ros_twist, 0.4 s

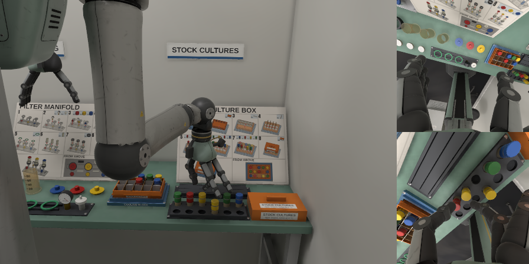R 310 -435 91, 1 1 -100, -84 -55 -1, 26, tips 0 -22 144, 23 102 129, 0 21 147, -23 99 132. L 485 13 334, 0 0 -100, 0 -100 0, 126, tips 0 76 145, 23 -74 147, 0 -74 147, -23 -74 147. Base. Camera -487 -269 529, 93 -18 -32, -19 -98 1

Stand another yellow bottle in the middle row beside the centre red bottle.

right_twist: {linear: {x: -0.008, y: -0.013, z: -0.071}, angular: {x: 0.00, y: 0.00, z: 0.00}}
right_gripper: {position: 0.026}
right_thumb: {thumb_x: 0.000, thumb_y: 0.000, thumb_z: 0.000}
right_index: {index_x: 0.000, index_y: 0.000, index_z: 0.000}
right_middle: {middle_x: 0.000, middle_y: 0.000, middle_z: 0.000}
right_ring: {ring_x: 0.000, ring_y: 0.000, ring_z: -0.001}
left_twist: {linear: {x: 0.001, y: 0.000, z: 0.000}, angular: {x: 0.00, y: 0.00, z: 0.00}}
left_gripper: {position: 0.126}
left_thumb: {thumb_x: 0.000, thumb_y: 0.000, thumb_z: 0.000}
left_index: {index_x: 0.000, index_y: 0.000, index_z: 0.000}
left_middle: {middle_x: 0.000, middle_y: 0.000, middle_z: 0.000}
left_ring: {ring_x: 0.000, ring_y: 0.000, ring_z: 0.000}
cmd_vel: {linear: {x: 0.000, y: 0.000}, angular: {z: 0.000}}
